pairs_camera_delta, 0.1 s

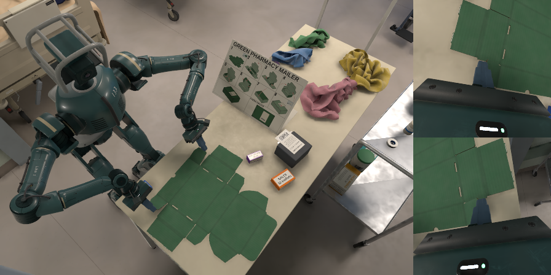R -223 292 1232, 52 66 54, -60 73 -32, 0. L -12 48 1383, 42 78 47, -57 63 -53, 0. Base. Camera 1248, 0 -53 -85

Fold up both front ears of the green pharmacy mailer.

R: position x=+11 y=-16 z=+5 rotation rx=+7.7 ry=+4.3 rz=-3.5 grip=+4 | L: position x=-11 y=+11 z=-12 rotation rx=-7.5 ry=-4.5 rz=+3.6 grip=+2 | base forward=+0 left=+0 turn_left=+0.0
